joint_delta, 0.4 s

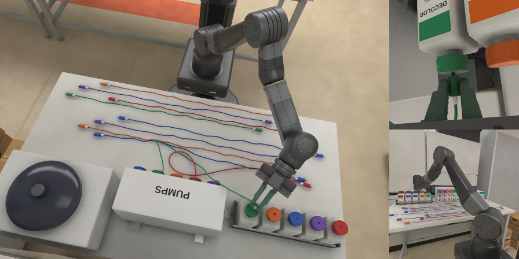R joints -35 50 68 -73 55 -75, 752 255 162, 78 -40 -48, 46 89 0, 14. Torso joints 347. Base. Camera 967 61 972, -46 -4 -89, -20 98 6

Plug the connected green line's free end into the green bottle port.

R501509505500494508486 B500500500
